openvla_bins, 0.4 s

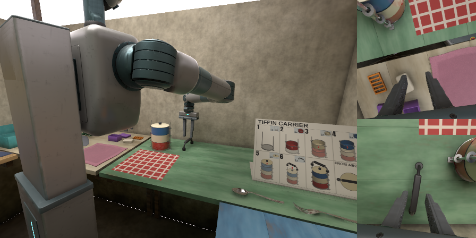R 67 113 1126, -2 98 21, -89 -11 44, 40. L -342 65 1116, -1 98 21, -41 19 -89, 42. Base. Camera 437, 2 -98 -22

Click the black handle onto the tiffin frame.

129 148 132 128 129 128 80 128 128 128 128 128 128 84 128 128 128
